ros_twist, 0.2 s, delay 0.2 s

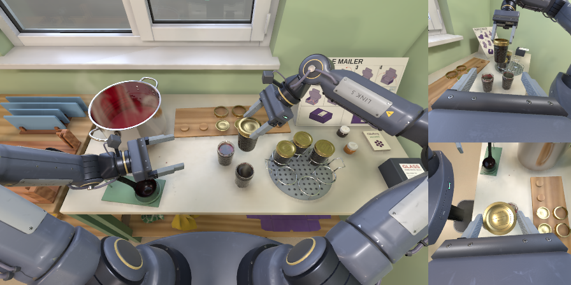R 453 -113 275, -8 59 -80, 99 13 -1, 73. L 370 114 254, 36 -92 -15, -93 -36 0, 96. Base. Head 0 54. Camera 45 0 756, 58 0 -81, 0 -100 0

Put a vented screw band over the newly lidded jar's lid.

right_twist: {linear: {x: -0.095, y: 0.136, z: 0.046}, angular: {x: 0.00, y: 0.00, z: 1.00}}
right_gripper: {position: 0.064}
left_twist: {linear: {x: 0.062, y: -0.257, z: 0.000}, angular: {x: 0.00, y: 0.00, z: 0.02}}
left_gripper: {position: 0.096}
cmd_vel: {linear: {x: 0.000, y: 0.000}, angular: {z: 0.00}}
head: {pan: 0.00, tilt: 0.00}
